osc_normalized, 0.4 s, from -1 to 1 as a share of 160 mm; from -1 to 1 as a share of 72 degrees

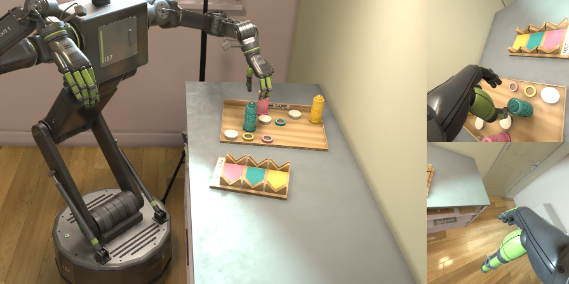R 374 -360 413, 0 0 -100, 100 0 0, 96, tips 15 -12 123, 21 106 124, 4 106 125, -13 107 122, -28 104 102. L 447 338 173, 1 0 -100, -98 18 0, 53, tips 15 -13 124, 23 -80 125, 7 -81 125, -10 -40 66, -21 -39 60. Base. Camera 1393 -1064 1081, -52 65 -56, 75 65 5

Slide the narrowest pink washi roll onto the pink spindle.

[0.000, 0.000, 0.000, 0.000, 0.000, 0.000, -1.00, 0.000, 0.000, 0.000, 0.000, 0.000, 0.000, 0.000, 0.000, 0.000, 0.000, 0.000, 0.000, 0.000, 0.000, 0.000, 0.130, 0.035, -0.023, 0.003, -0.004, 0.105, -0.11, 0.000, 0.000, 0.000, 0.000, 0.000, 0.000, 0.000, 0.000, 0.000, 0.000, 0.000, 0.000, 0.000, 0.000, 0.000, 0.000, 0.000, 0.000]
